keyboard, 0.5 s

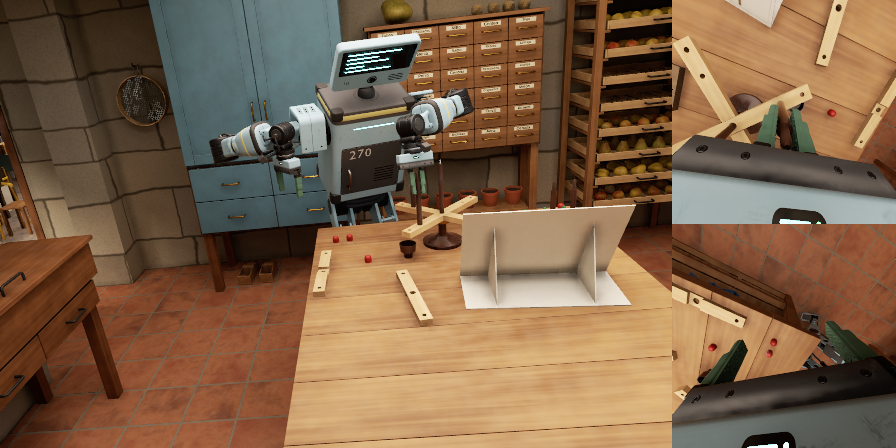R -223 540 1758, 0 100 0, -60 0 80, 110. L 211 533 1593, 4 96 -26, -99 0 -12, 18. Base. Camera 1567, -4 36 93, 99 11 0

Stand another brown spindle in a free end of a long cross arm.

L> r7 w1 z16
